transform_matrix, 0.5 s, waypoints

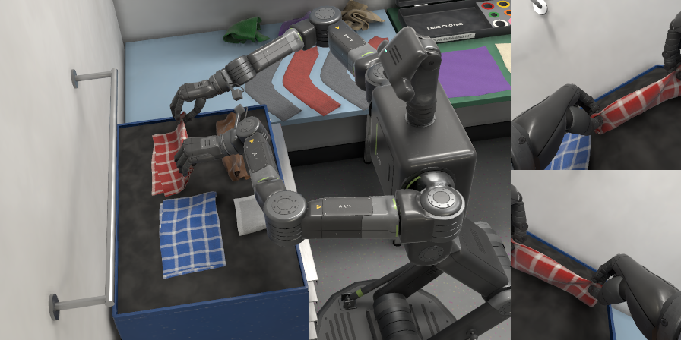R 571 -360 1029, 49 16 -86, 87 0 50, 0, tips 16 41 124, 21 56 126, 5 53 124, -13 52 121, -28 51 109. L 569 -180 1028, 49 -15 -86, -87 -1 -49, 0, tips 16 -40 124, 21 -53 126, 5 -52 125, -12 -49 121, -27 -52 109. Base. Camera 464 1098 2286, -4 -70 -72, -99 13 -6
right matrix: -0.082 0.866 0.493 0.571 0.988 0.003 0.157 -0.360 0.135 0.500 -0.856 1.029; gripper: 0.000; thumb: 0.016 0.041 0.124; index: 0.021 0.056 0.126; middle: 0.005 0.053 0.124; ring: -0.013 0.052 0.121; little: -0.028 0.051 0.109
left matrix: -0.062 -0.870 0.489 0.569 -0.989 -0.013 -0.149 -0.180 0.136 -0.493 -0.859 1.028; gripper: 0.000; thumb: 0.016 -0.040 0.124; index: 0.021 -0.053 0.126; middle: 0.005 -0.052 0.125; ring: -0.012 -0.049 0.121; little: -0.027 -0.052 0.109
base: 0.000 0.000 0.000

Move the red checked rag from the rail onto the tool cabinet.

right matrix: -0.081 0.871 0.485 0.548 0.987 0.004 0.158 -0.360 0.136 0.492 -0.860 1.005; thumb: 0.017 0.055 0.118; index: 0.021 0.047 0.122; middle: 0.005 0.049 0.123
left matrix: -0.061 -0.874 0.482 0.547 -0.989 -0.013 -0.150 -0.181 0.137 -0.485 -0.863 1.003; thumb: 0.016 -0.055 0.118; index: 0.021 -0.043 0.121; middle: 0.005 -0.048 0.123; ring: -0.012 -0.050 0.121
